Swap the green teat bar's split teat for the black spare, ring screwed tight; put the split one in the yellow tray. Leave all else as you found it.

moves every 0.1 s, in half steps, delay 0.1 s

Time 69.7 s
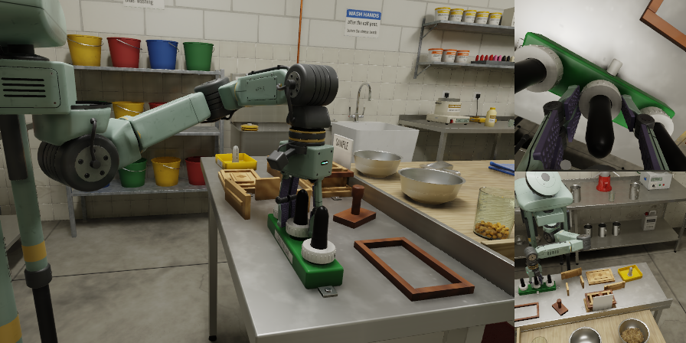C516 R523564396500600500559500419052e475513472

R500502500500614500500
R500502500500614500500e504510500
R502502500500616500500e500498500
R502502500500614500500
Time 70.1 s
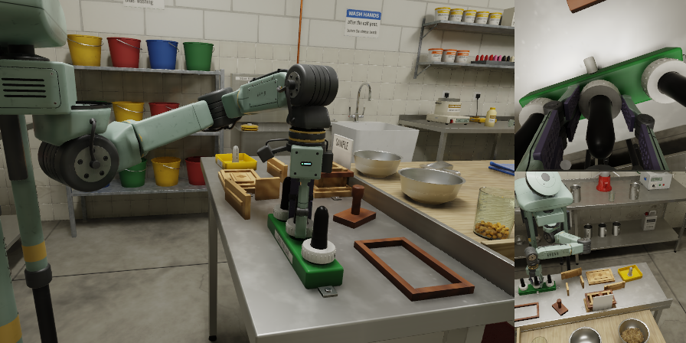C516 R523564396500600500480500402052e477519472

R502502498500616500500e500500500
R500502498500618500500e498496500
R500502498500618500500e500504502
R500502498500616500500e500498500
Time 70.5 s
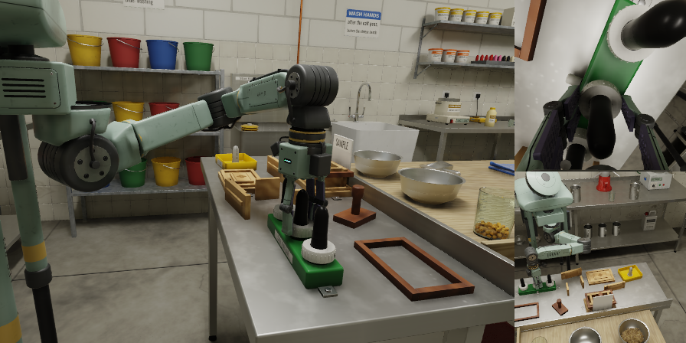C516 R523564397500600500414500448052e477519472

R500502496500618500500e502502500
R500502496500614500500e500498500
R500502496498616500500e498496500
R498502496498616500500
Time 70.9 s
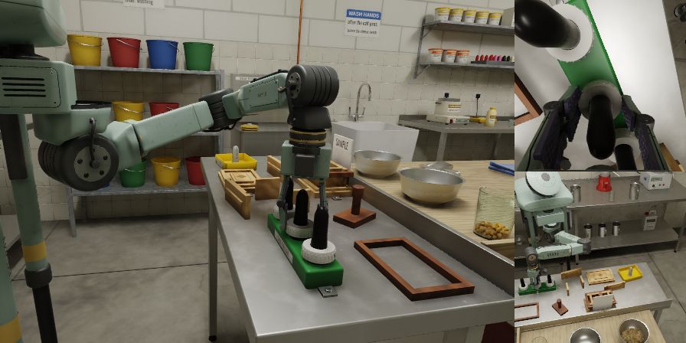C516 R524564397500600500404500528052e478520472

R498502496500618500500e498500502
R498502496500618500500e500500500
R498502496498616500500e496492500
R496502498498614502500e498496500
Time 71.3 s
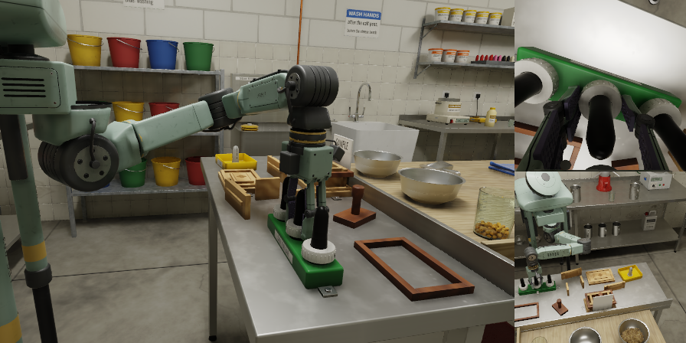C516 R524564396501600500456500590052e478520472

R496502498500616502500e502508502
R496502498500616502500e502508502
R496502498500618502500e500500500
R496502498500608502510
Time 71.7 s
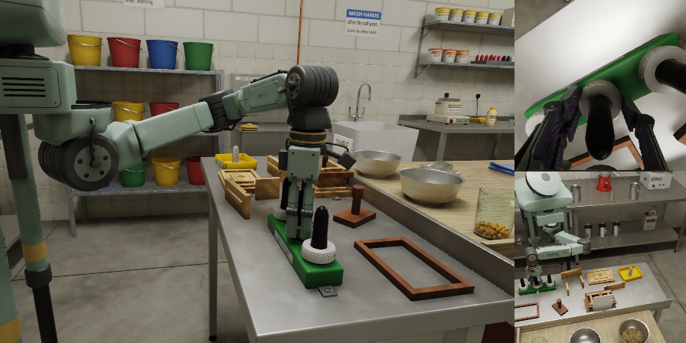C516 R524564396500600500537500593052e478520472

R496502500500568502500e504510500
R496500500500516500500
R500500500500456500500
R500500500500412500500e492476499
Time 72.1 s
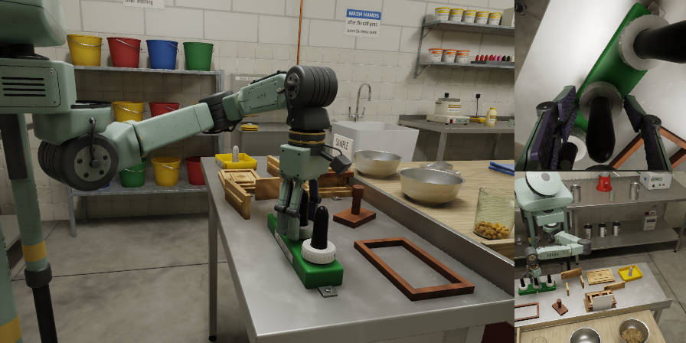C516 R523564396500600500567500575062e478521473

R500500500500390500500e488462497
R500498500500384500500e486458498
R500498500500386500500e486460498
R500500500500384500500e485460496
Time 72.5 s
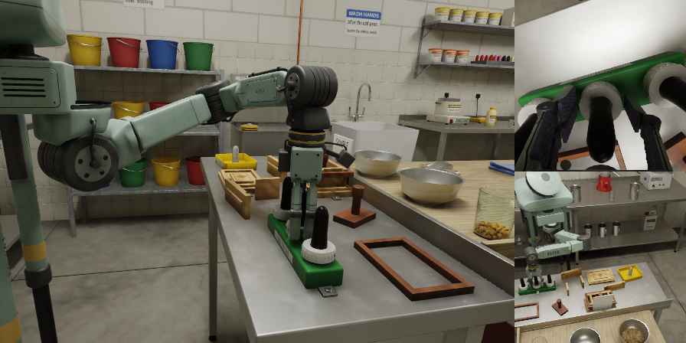C516 R523564396500600500496500600062e476515472

R500500500500384500500e492480499
R500500500498386500500
R500500500498384500500e496496500
R500500500500386500500e502504500
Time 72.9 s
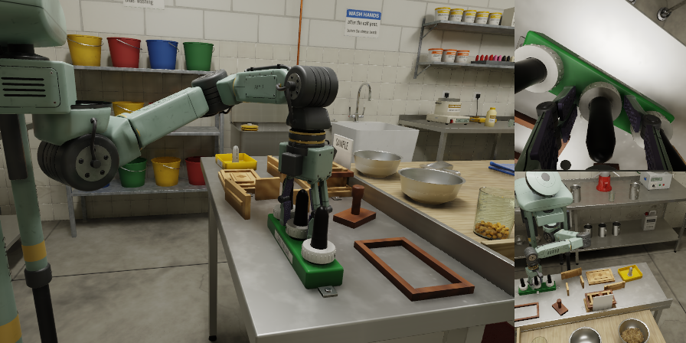C516 R523564396500600500423500564062e474509472

R500500500500388500500
R500500500500384500500e504510502
R500500500500386500500
R500502500500384500500e502504500
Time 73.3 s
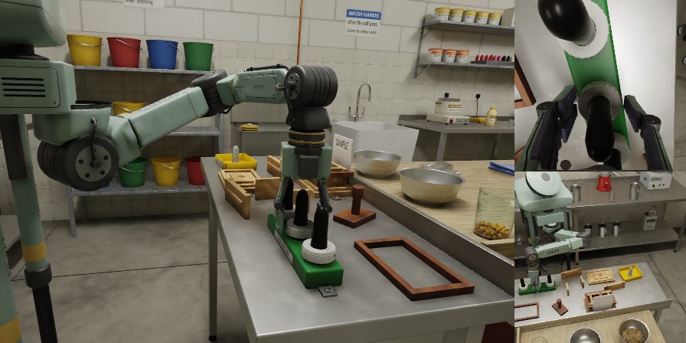C516 R523564396500600500401500487062e474509472

R500500500500386500500
R500500500498384500500e500502500
R500498500500386500500e500500500
R500500500500384500500e504510502
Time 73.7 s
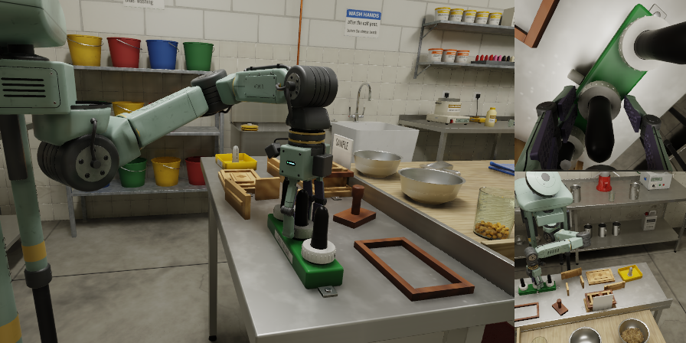C516 R523564396500600500442500419062e474509472

R500500500500386500500e502504500
R500500500498386500500
R500500500500386500500e500500500
R500500500500394500460
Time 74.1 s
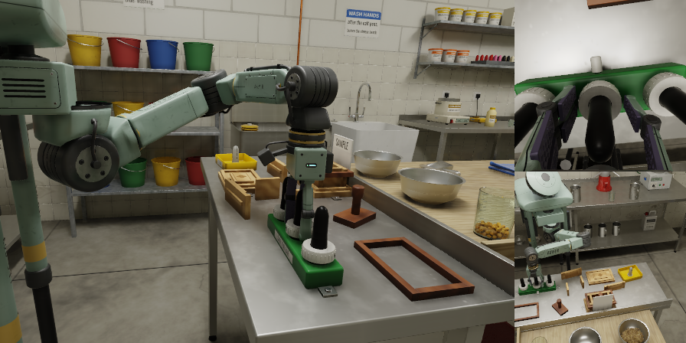C516 R523564396500600500520500402062e474509472

R500502500500430500460
R500500500500468500460
R500500500500490500460
R500500500500498500460
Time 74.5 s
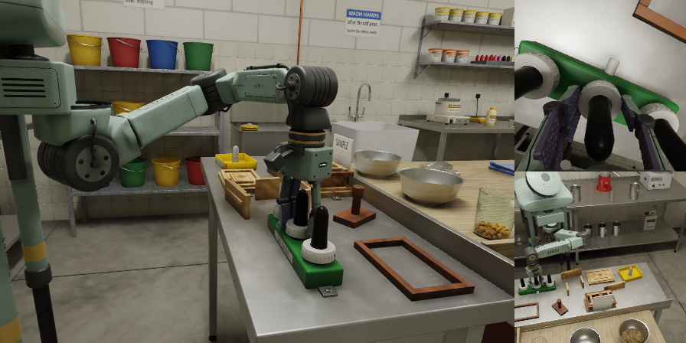C516 R523564396500600500560500420052e473508471

R500500500500500500490
R500500500500502500490
R500500500500502500490
hold
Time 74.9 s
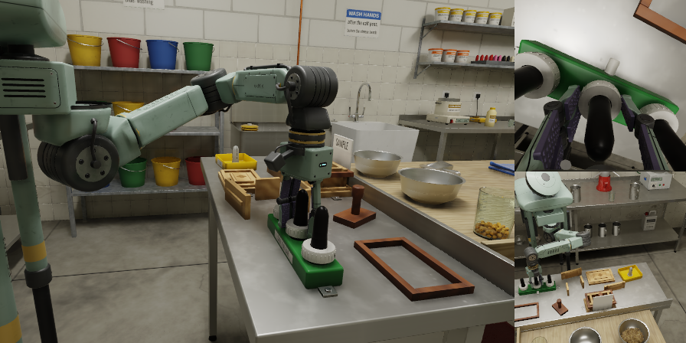C516 R523564396500600500559500420052e473508471

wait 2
R500500500500540500500
R500500500500582500500e511528505
R500500500500602500500
R500500500500604500500
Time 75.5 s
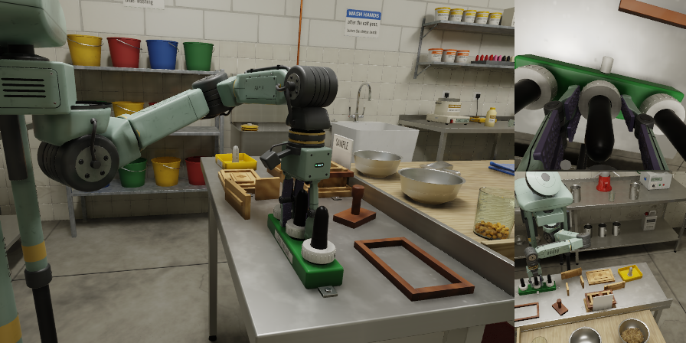C516 R523564396500600500535500406052e474511472

R500500500500606500500e512532501
R500500500500604500500
R500500500500602500500e510526499
R500500500500606500500e502502498
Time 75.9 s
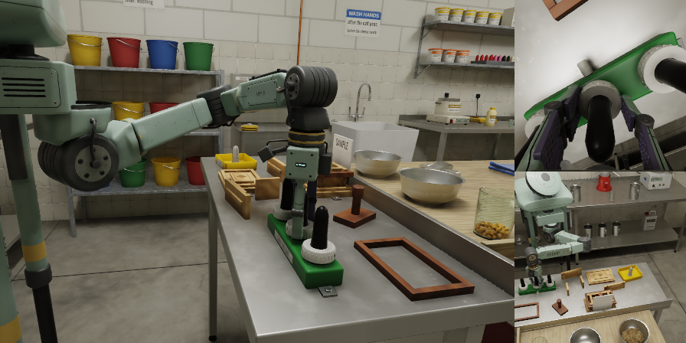C516 R523564396500600500463500407052e477518473

R500500498500604500500e500494498
R500500498500604500500
R500500498500602500500e502498498
R500500498500604500500e500494498
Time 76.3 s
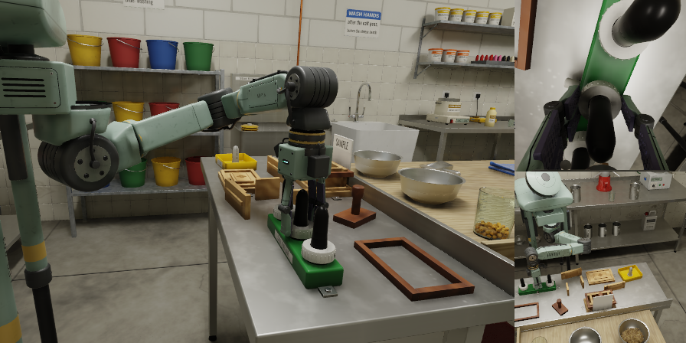C516 R523565396500600500410500457052e478521473

R500500498500602500500e502504500
R500500498500604500500e500494498
R500500496500604500500e500494498
R500500496500600498500
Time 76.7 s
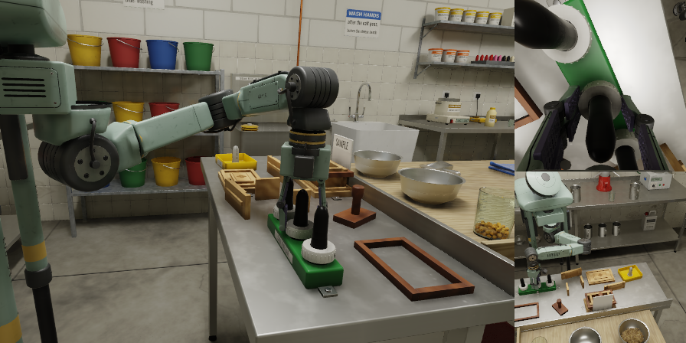C516 R523565397500600500405500530052e477520472

R498500496500580500500e504510500
R498500496500560500500e494482501
R498500496500548500500e494482501
R498500498500546500500
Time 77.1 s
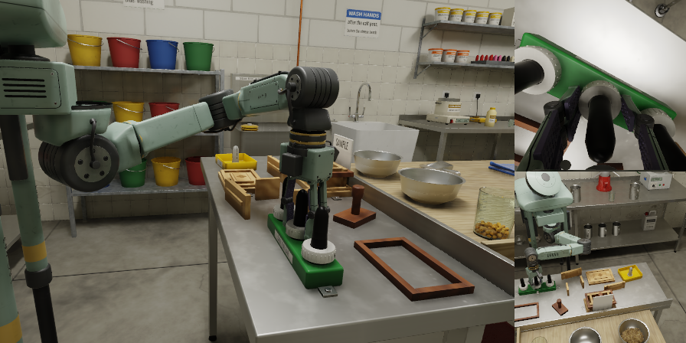C516 R524565397500600500437500578052e477519472

R498500498498544500500
R498500496500544500500e504514502
R498500496500544500500
R498500496498544500500e500506502
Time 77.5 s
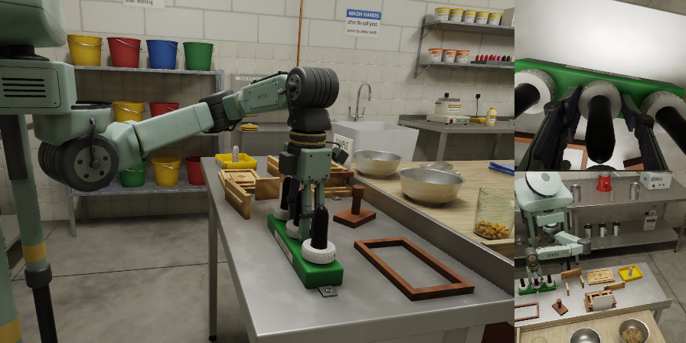C516 R524565396500600500465500594052e478521472

R498500498498544500500e494486501
R498500498498544500500e492480501
R500500500500500500500e500500500
hold
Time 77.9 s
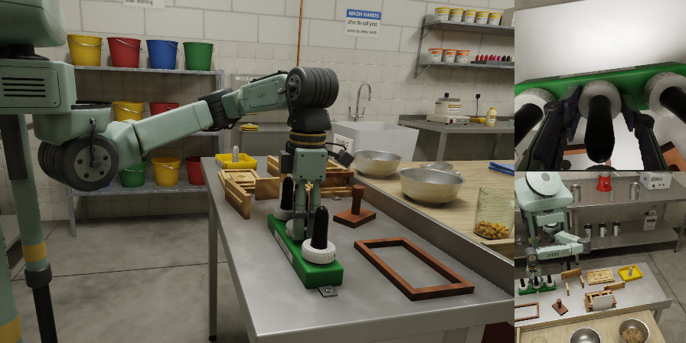C516 R524565396500600500494500600052e477519472

hold
hold
hold
R498500500500500500500
R498500500500510500500
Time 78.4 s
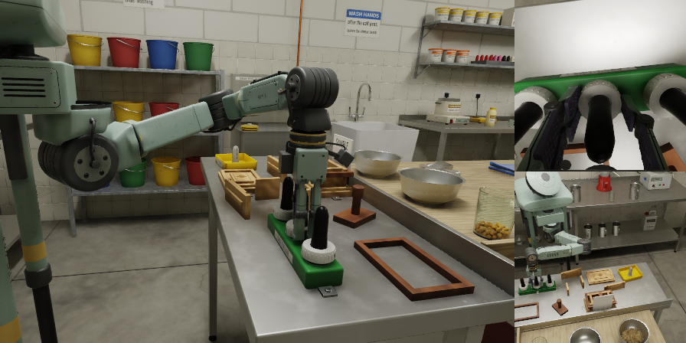C516 R524565396500600500488500599052e478520472

R498500500500520500500
R498500500500530500500
R498500500500532502500
R496500500500522502500
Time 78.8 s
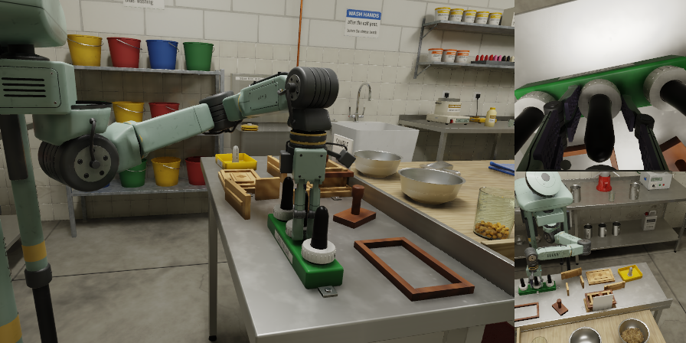C516 R524565396501600500500500600052e478521472

hold
hold
R500500500500500500500
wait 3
R498500500500500500515
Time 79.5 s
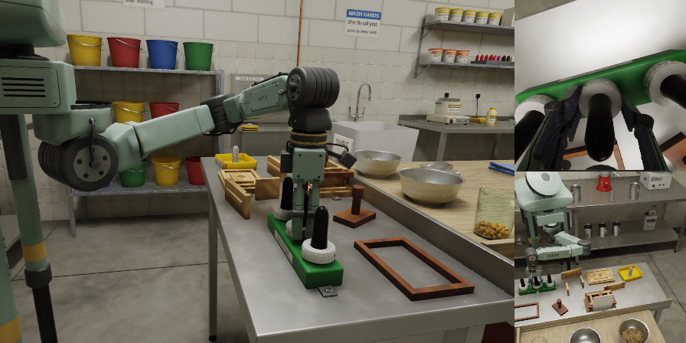C516 R524565396501600500505500600051e479523472

R498498500500502500500e496494502
R496498500500506500500e494484501
Re494484501
hold
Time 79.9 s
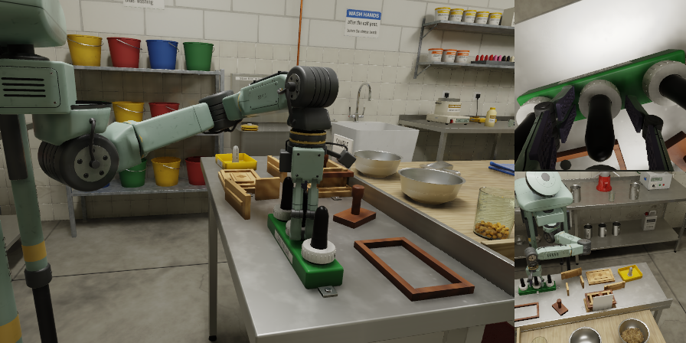C516 R524565396501600500507500600066e478521472

Re498490498
R500496502e494482499
R498478502e494476497
R500458500500502500500e497474492
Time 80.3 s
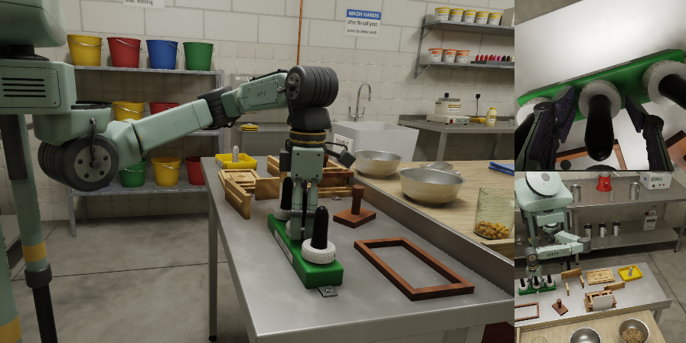C516 R524564396500600500507500600066e477518472

R500434500e499466488
R500416500e498460484
R498408498e496456482
R496412498e496458480
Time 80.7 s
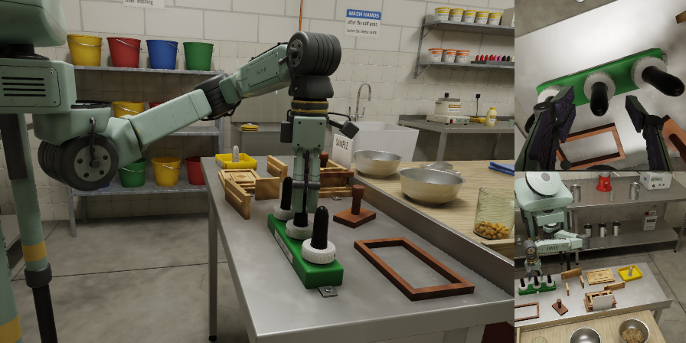C516 R524549396501600500508500600066e476511471

R486422498e492462485
R472438497e487468493
R451454497e480474504
R437468495e477480511
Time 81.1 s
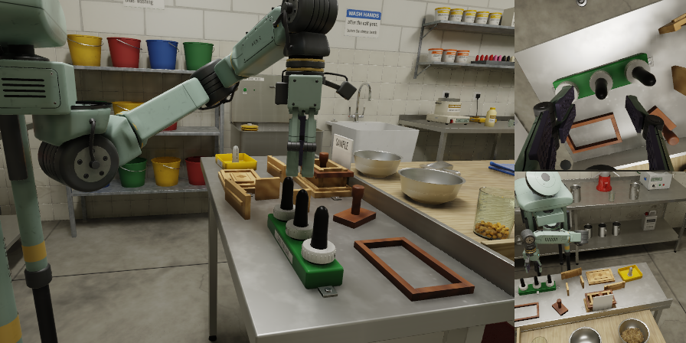C516 R519534396501600500508500600066e474504468

R443482496e479488510
R455490497e485492508
R476496499
R490498499
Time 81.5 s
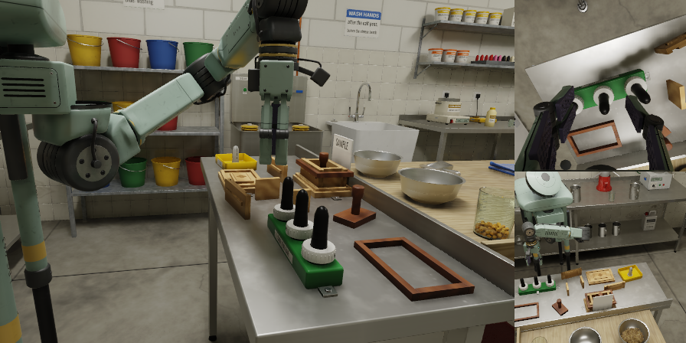C516 R509530395501600500508500600066e470501470

hold
hold
hold
hold
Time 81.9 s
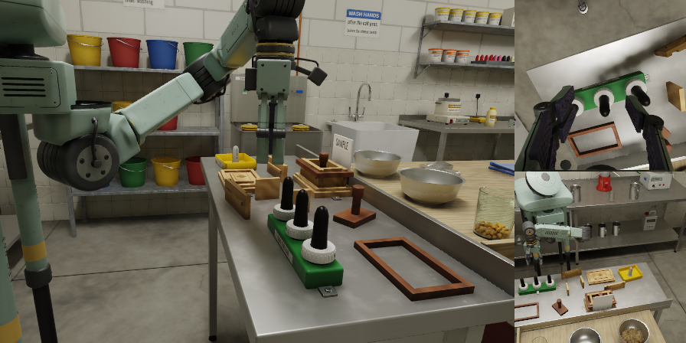C516 R508530395501600500508500600066e469500471

hold
hold
hold
hold
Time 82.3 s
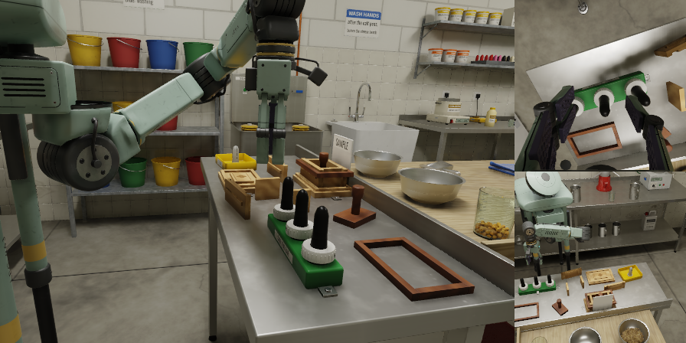C516 R508530395500600500508500600066e469500470

done
